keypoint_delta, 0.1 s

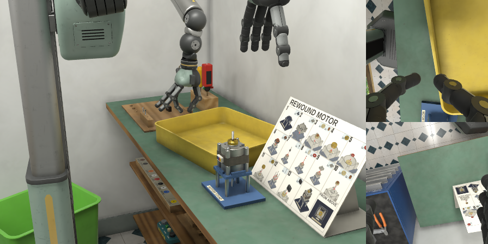R 157 179 931, 0 100 0, -21 0 98, 126, tips 0 -75 145, 23 74 147, 0 74 147, -23 74 147. L -6 525 1680, -11 99 -2, 94 11 32, 15, tips 0 18 145, 23 -98 133, 0 -16 147, -23 -98 133. Base. Camera 1528, -1 32 95, 100 3 0

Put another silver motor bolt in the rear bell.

R500500500500500500500501500 L475512559495500499504501502t500500500i500495496m500501500r500495496 B500500500
